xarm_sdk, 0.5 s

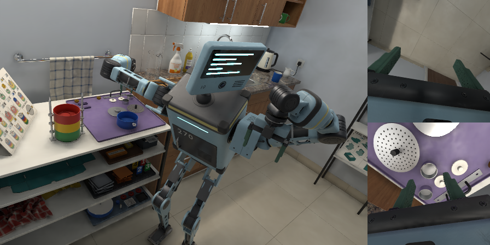R -146 -694 106, 0 1 -100, 67 -74 0, 58. L 304 342 426, 0 0 -100, 0 100 0, 110. Base. Camera 1134 427 921, -78 -38 -50, -53 82 20
right.set_servo_cartesian([-145.8, -693.8, 106.0, -179.7, -0.4, 42.3])
right.set_gripper_position(448)
left.set_servo_cartesian([304.1, 341.6, 425.7, -179.9, -0.1, 180.0])
left.set_gripper_position(850)
base.move(0.0, 0.0, 0.0)

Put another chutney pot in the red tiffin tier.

right.set_servo_cartesian([-152.6, -697.5, 84.6, -180.3, 0.0, 42.8])
left.set_servo_cartesian([304.7, 341.5, 425.4, -180.0, -0.1, 180.0])
base.move(0.0, 0.1, 0.0)
